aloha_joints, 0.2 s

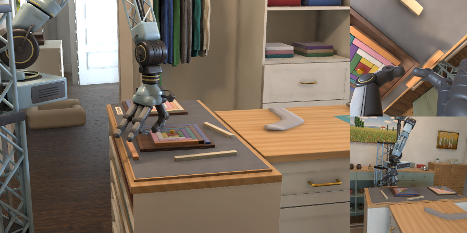R joints 24 35 -37 133 49 26 82, 310 -385 75, -2 0 -100, -100 5 2, 17, tips 0 -21 158, 30 125 157, 0 19 160, -30 125 157. Torso joints 598. Base. Camera -916 -1480 575, 75 60 -26, 63 -78 0
[0.414, 0.619, -0.653, 2.322, 0.847, 0.462, 1.425, 0.11, 0.000, -0.021, 0.158, 0.030, 0.125, 0.157, 0.000, 0.019, 0.160, -0.030, 0.125, 0.157, 0.598, 0.000, 0.000, 0.000]

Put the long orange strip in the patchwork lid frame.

[0.382, 0.627, -0.735, 2.387, 0.935, 0.482, 1.645, 0.11, 0.000, -0.021, 0.158, 0.030, 0.124, 0.157, 0.000, 0.019, 0.160, -0.030, 0.125, 0.157, 0.598, 0.000, 0.000, 0.000]
